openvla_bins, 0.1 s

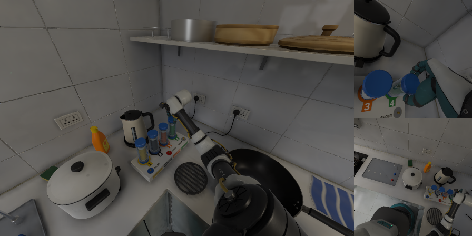R -30 7 790, -1 81 59, -41 -54 73, 57, tips 15 11 124, 24 83 126, 7 83 125, -10 40 65, -22 39 58. Base. Head -45 34. Camera 1465, 2 -81 -58

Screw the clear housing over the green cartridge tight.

128 128 128 128 98 106 150 128 128 128 128 128 128 128 128 128 128 128 128 128 128 129 128 128 128 128 128
